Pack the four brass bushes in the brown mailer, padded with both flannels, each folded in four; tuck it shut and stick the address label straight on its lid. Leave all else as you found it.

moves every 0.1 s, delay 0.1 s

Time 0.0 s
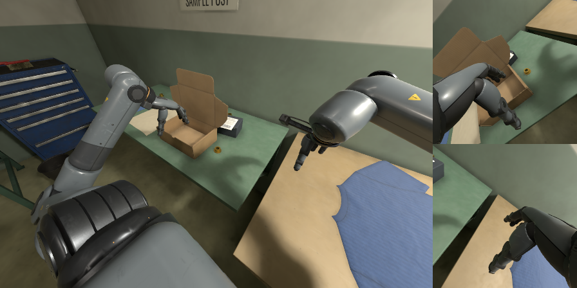C542 R572586330499600500566500575096t517487622i529606624m506607625r482607621e610544240 L458585367500600500434500425096t517513622i529394623m506393625r482393621e404593292 E542542

hold
E510499
E535496
E568493
E598490
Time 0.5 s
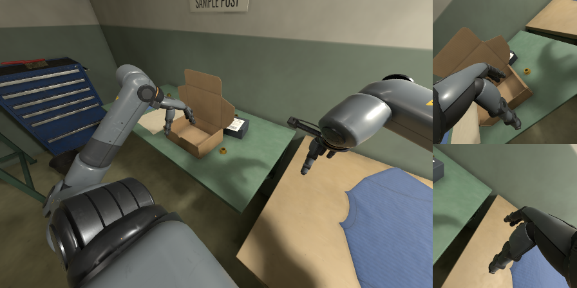C541 R580587324499600500572500569096t517487622i529606624m506607625r482607621e611544231 L469585370500600500428500430096t517513622i529394623m506393625r482393621e410593299 E547542

E612488
E608488
E584491
E550495
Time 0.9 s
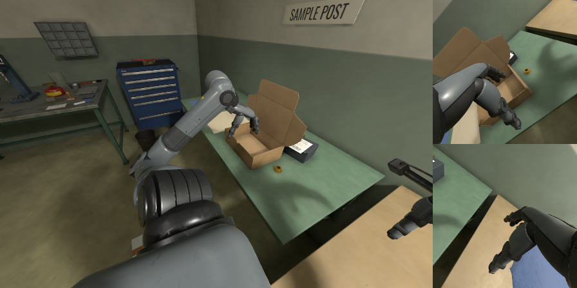C539 R614588280499600501595500531096t517487622i529606624m506607625r482607621e601545183 L535586370500600500405500469096t517513622i529394623m506393625r482393621e450594333 E573539

hold
hold
hold
hold
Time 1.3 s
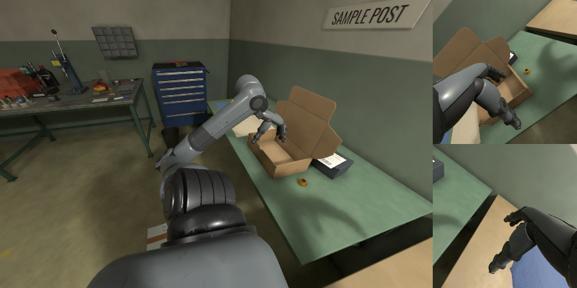C538 R620588266499600501598500519096t517487622i529606624m506607625r482607621e594545171 L552586365500600500402500481096t517513622i529394623m506393625r482393621e464594338 E580538

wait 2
B500500501
B500500505
B500500512
B500500521
L499500501 B500500528
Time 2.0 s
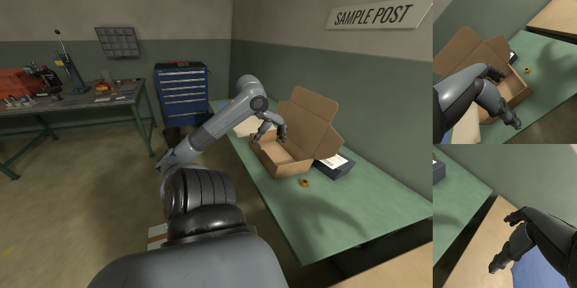C538 R620588266499600501598500519096t517487622i529606624m506607625r482607621e594545171 L552586365500600500402500481096t517513622i529394623m506393625r482393621e463594338 E580538

R499500501 B500500535
B500500542
L499500500 B500500548
R500499501 B500500553
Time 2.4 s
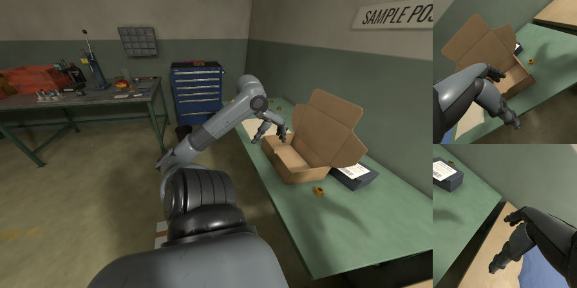C538 R619588266499600501598500519096t517487622i529606624m506607625r482607621e594545171 L552586365500600500402500481096t517513622i529394623m506393625r482393621e463594338 E580538

B500500559
L499500500 B500500564
R499500500 B500500569
B500500573
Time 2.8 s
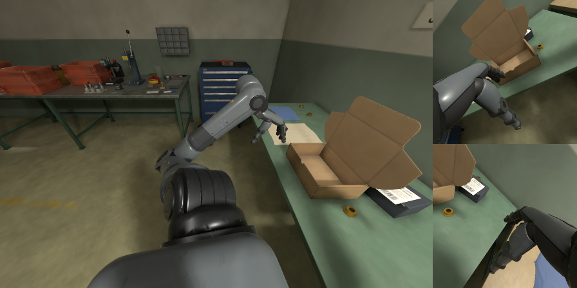C538 R620588266499600501598500519096t517487622i529606624m506607625r482607621e594545171 L552586365500600500402500481096t517513622i529394623m506393625r482393621e463594338 E580538

B500500577
B500500580
B500500582
L499499500 B500500583
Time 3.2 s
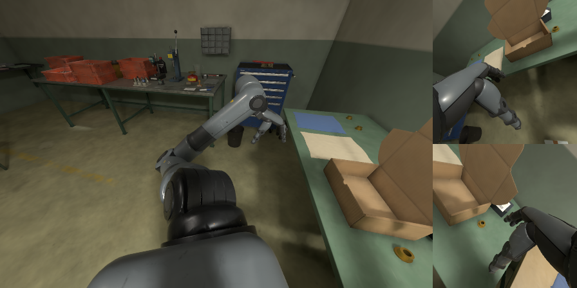C538 R619588266499600501598500519096t517487622i529606624m506607625r482607621e594545171 L552586365500600500402500481096t517513622i529394623m506393625r482393621e463594338 E580538

B500500584
B500500584
L500500500 B500500584
B500500582
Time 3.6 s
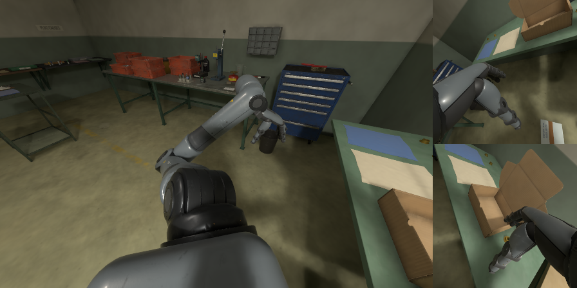C538 R619588266499600501598500519096t517487622i529606624m506607625r482607621e594545171 L552586365500600500402500481096t517513622i529394623m506393625r482393621e463594338 E580538

R500500500 B500500581
B500500578
B500500574
B500500570
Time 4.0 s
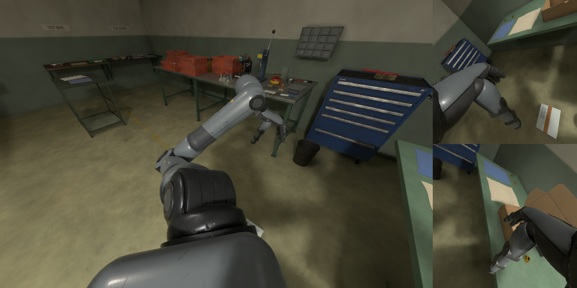C538 R619588266499600501598500519096t517487622i529606624m506607625r482607621e594545171 L552586365500600500402500481096t517513622i529394623m506393625r482393621e463594338 E580538

B500500565
B500500560
B500500555
L501500499 B500500549
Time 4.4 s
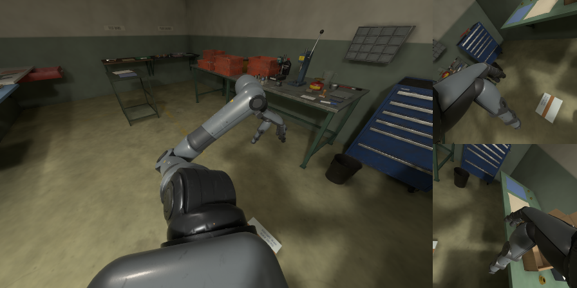C538 R619588266499600501598500519096t517487622i529606624m506607625r482607621e594545171 L552586365500600500402500481096t517513622i529394623m506393625r482393621e463595338 E580538

R500500499 B500500543
B500500536
B500500529
B500500521
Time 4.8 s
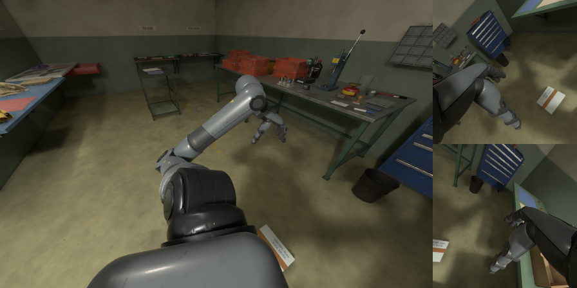C538 R619588266500600501598500519096t517487622i529606624m506607625r482607621e594545171 L552586365500600500402500481096t517513622i529394623m506393625r482393621e463594338 E580538

R500500499 L501499499 B500500514
R501500498
L501500499
hold
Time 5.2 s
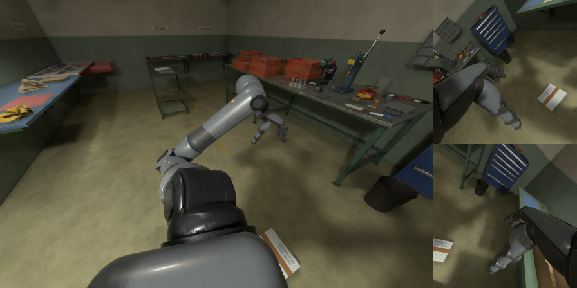C538 R620588266500600501598500519096t517487622i529606624m506607625r482607621e594545171 L552586365500600500402500481096t517513622i529394623m506393625r482393621e464594338 E580538

hold
hold
hold
E490503
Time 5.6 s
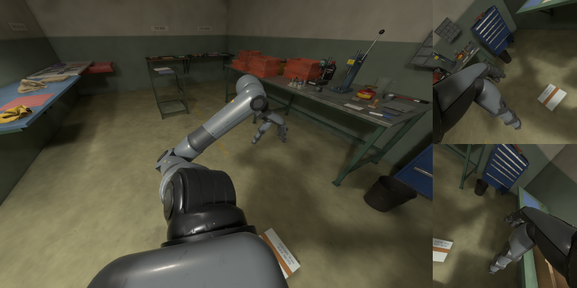C538 R620588266499600501598500519096t517487622i529606624m506607625r482607621e594545171 L552586365500600500402500481096t517513622i529394623m506393625r482393621e464594338 E580538

E467510
E435520
E402530
E376538
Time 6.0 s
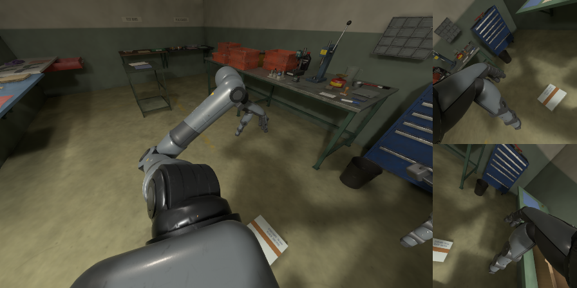C541 R612587285499600501594500535096t517487622i529606624m506607625r482607621e603544187 L529585371500600500406500465096t517513622i529394623m506393625r482393621e446593330 E570541

E360543
E357544
E366541
E386535
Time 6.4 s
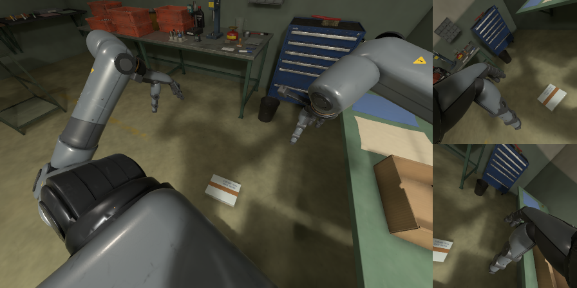C551 R561583338499600500558500581096t517487622i529606624m506607625r482607621e609540252 L444582363500600500442500418096t517513622i529394623m506393625r482393621e399589283 E536551

E415526
hold
hold
hold
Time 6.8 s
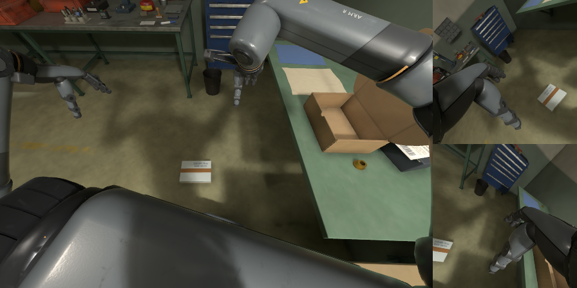C558 R520581353499600500526500596096t517487622i529606624m506607625r482607621e594538289 L402580336500600500474500403096t517513622i529394623m506393625r482393621e387587245 E516558

hold
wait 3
L500499500
R500496500e500496500 L500496500e500496500
R500490500e500491500 L500491500e500491500
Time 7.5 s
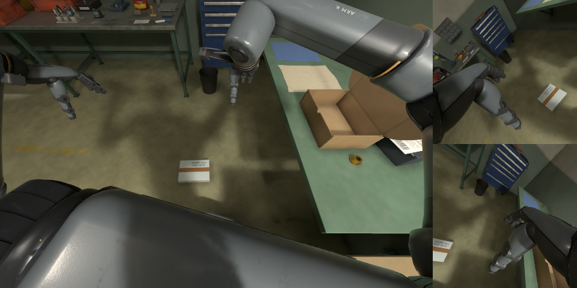C558 R519581354499600500525500597096t517487622i529606624m506607625r482607621e594538290 L400579335500600500475500403096t517513622i529394623m506393625r482393621e387587243 E515558

R500485500e500485500 L500485500e500485500
R500480499e500481500 L500479499e500481501
R500475499e500477500 L500475499e499478502
R500475500e500478500 L501476500e499478502
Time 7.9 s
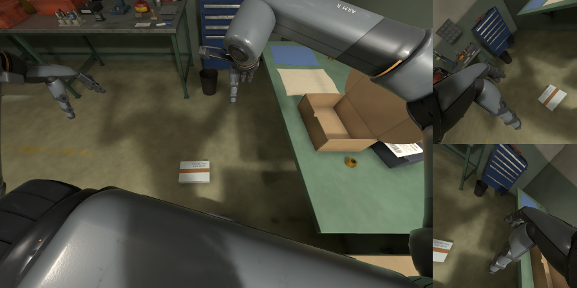C558 R518580354499600500525500597096t517487622i529606624m506607625r482607621e594539290 L400578335500600500475500403096t517513622i529394623m506393625r482393621e386588244 E515558

R501479500e500479500 L500479500e500479500
R501480500e500479500 L500479500e500479500
R500479500e500479500 L500478500e500479500
R500478500e500479500 L500478500e500479500
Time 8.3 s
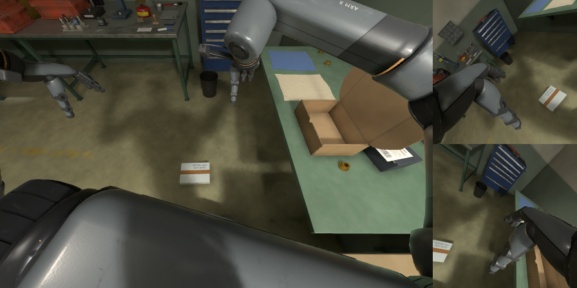C558 R519579354499600500525500597096t517487622i529606624m506607625r482607621e594539290 L400578335500600500475500403096t517513622i529394623m506393625r482393621e386588244 E515558

R500479500e500479500 L500479500e500479500
R500480500e500479500 L500480500e500480500
R500480500e500480500 L500480500e500480500
R500481500e500481500 L500480500e500480499
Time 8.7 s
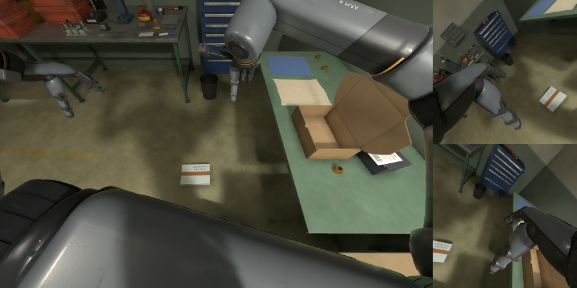C558 R518579354499600500525500597096t517487622i529606624m506607625r482607621e593538290 L400578335500600500475500403096t517513622i529394623m506393625r482393621e386588244 E515558

R500480500e500480500 L500480500e500479499
R500480499e500479500 L501480500e500480499
R500480499e500480500 L501480499e500480500
R501481500e500481500 L500480499e500481500
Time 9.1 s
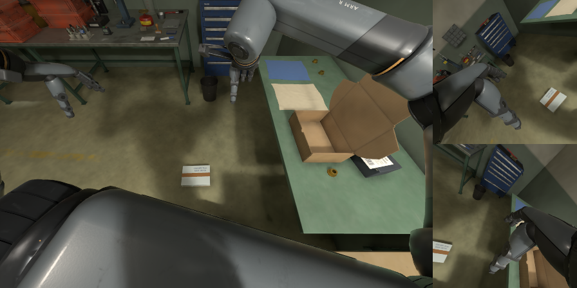C558 R518579354499600500525500597096t517487622i529606624m506607625r482607621e593538290 L400578335500600500475500403096t517513622i529394623m506393625r482393621e386588244 E515558

R501483500e500482500 L500483500e501482499
R500488500e500484500 L500488500e502484497
R500494500 L500494500e502491497
hold
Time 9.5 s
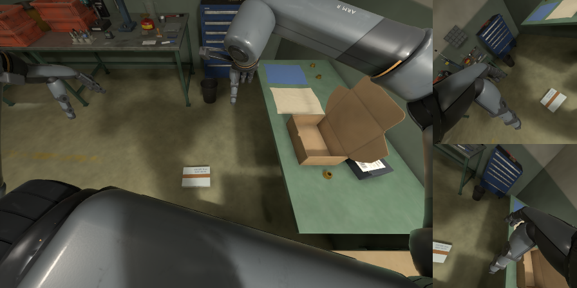C558 R519581354499600500525500597096t517487622i529606623m506607625r482607621e594539290 L400579335500600500476500403096t517513622i529394623m506393625r482393621e386588244 E515558

hold
hold
hold
hold
hold
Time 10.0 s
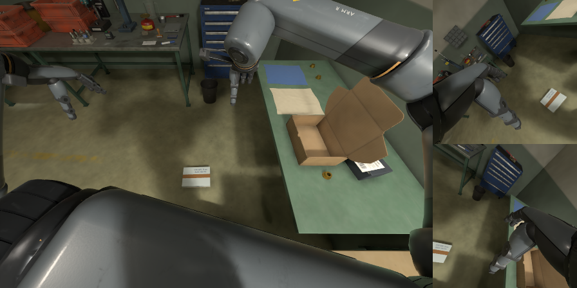C558 R519581354499600500525500597096t517487622i529606624m506607625r482607621e594538290 L400580335500600500476500403096t517513622i529394623m506393625r482393621e387588243 E515558

R503500500500500502500
R507501500499501504500
R511502501498502506500e511510494
R516503501498503508500e517516490
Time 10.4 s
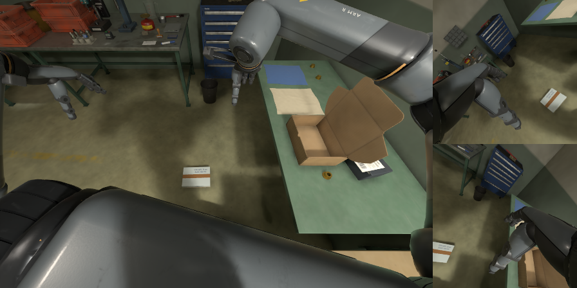C558 R520581354495600499526502597096t517487622i529606624m506607625r482607621e596539289 L400580335500600500475500403096t517513622i529394623m506393625r482393621e387588243 E515558

R521504501498504510500e520518487
R526505501499504511500e525519482
R532506500499505512500e529520476
R538506499499507513500e528520472
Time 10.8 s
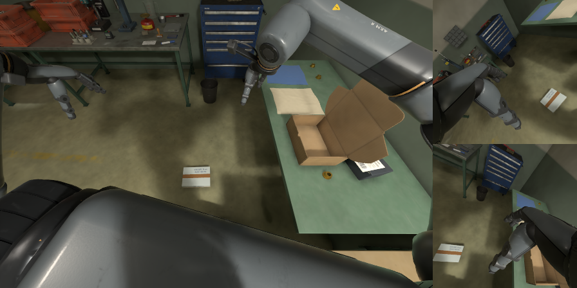C558 R530584354480598497531509595096t517487622i529606623m506607625r482607621e604547283 L400580335500600500476500403096t517513622i529394623m506393625r482393621e387588243 E515558

R542507497500508514500e531521465
R546506495501509513500e529519461
R551507492501509511500e528517456
R554506488502510510500e526512451
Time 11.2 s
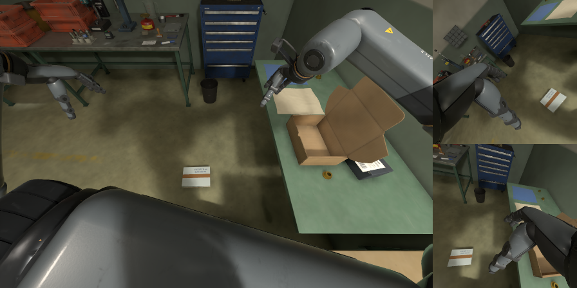C558 R548586353461592502540515590096t517487622i529606623m506607625r482607621e617555269 L400579335500600500475500403096t517513622i529394623m506393625r482393621e387588243 E515558

R556507484503511508500e522509449
R555506481503510506500e518502448
R552505478503509504500e515496446
R548503475503508501500e511488448
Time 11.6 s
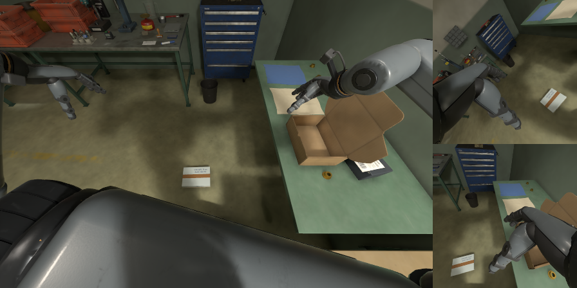C558 R573589347452587513552517584096t517487622i529606623m506607625r482607621e627559247 L400579335500600500475500403096t517513622i529394623m506393625r482393621e386588243 E515558

R542502473503507498500e507483450
R535501473502506497500e503477456
R527501474501504495500e499471463
R520502475500501493500e496469470
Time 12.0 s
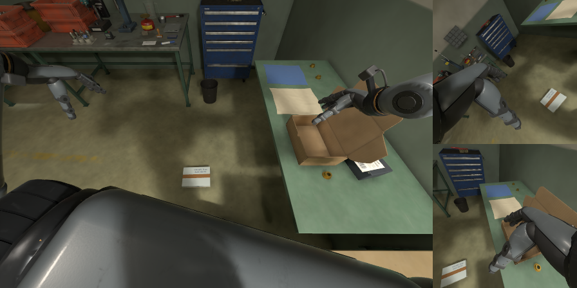C558 R590589335456587521560511579096t517487622i529606623m506607625r482607621e631551225 L400579335500600500475500403096t517513622i529394623m506393625r482393621e387587244 E515558

R512502477499498492500e494468475
R506503479498495490500e492465482
R500506480497492488500e490465489
R495508482496490486500e490465495
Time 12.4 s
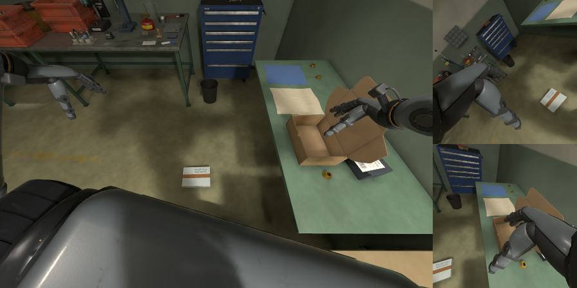C558 R595590326468593519558504582096t517487622i529606623m506607625r482607621e628537214 L400579335500600500476500403096t517513622i529394623m506393625r482393621e386587244 E515558

R492510483495488485500e489467501
R490511484495486485500e488469504
R488514485494486487500
R489511488495487489500
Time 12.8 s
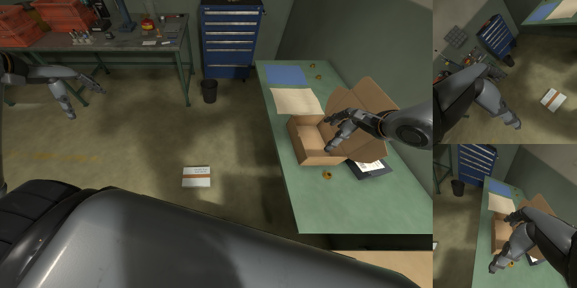C558 R592595318487599508541498591096t517487622i529606623m506607625r482607621e623522213 L400579335500600500476500403096t517513622i529394623m506393625r482393621e387587244 E515558

R491510489495489491500
R493508492497491493500
R495506495498494496500
R498503497
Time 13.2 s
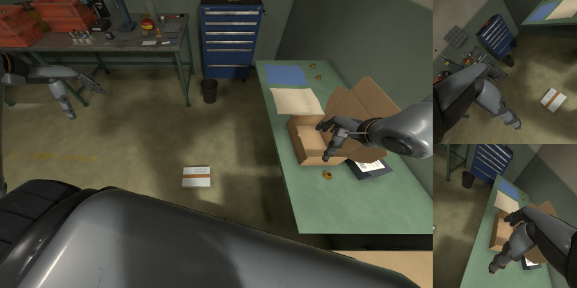C558 R589600313499600501526499597096t517487622i529606623m506607625r482607621e620514217 L400579335500600500476500403096t517513622i529394623m506393625r482393621e387587243 E515558

hold
R500499500500500500500
hold
hold
L500501500
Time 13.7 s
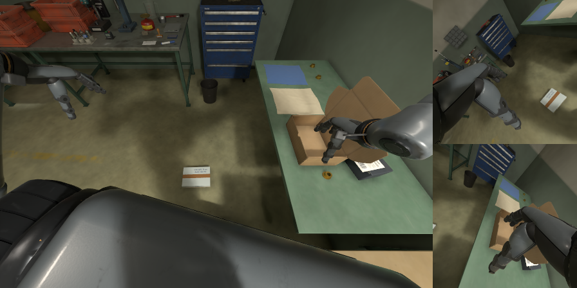C558 R588600313500600500525500597096t517487622i529606623m506607625r482607621e619514217 L400579335500600500476500403096t517513622i529394623m506393625r482393621e387587243 E515558

L501505501
L504512502498499500500e505508503
L508519504497497500500e509516508
L513526507496497500500e513522510
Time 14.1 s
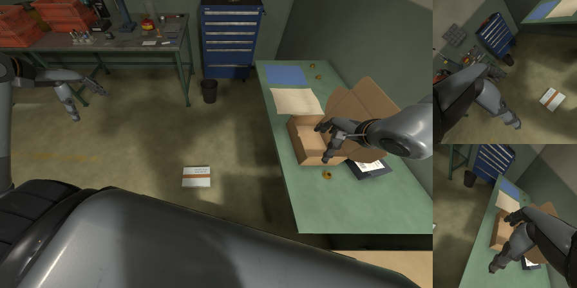C558 R588600313500600500525500597096t517487622i529606623m506607625r482607621e619514218 L401583336500600498477498403096t517513622i529394623m506393625r482393621e388589244 E515558

L520532509496497500500e518525512
L528534510496497500500e523528515
L538533511497498500500e528530518
L547528512497500501500e532530522
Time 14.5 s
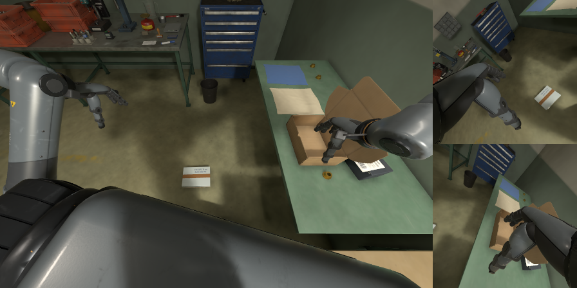C558 R588600313500600500525500597096t517487622i529606623m506607625r482607621e619514217 L412597339501600492481492402096t517513622i529394623m506393625r482393621e395600249 E515558

L555522511e536528524
L561515510501502501500e539526524
L564506507502502501500e540523524
L562498504503502500500e539518523
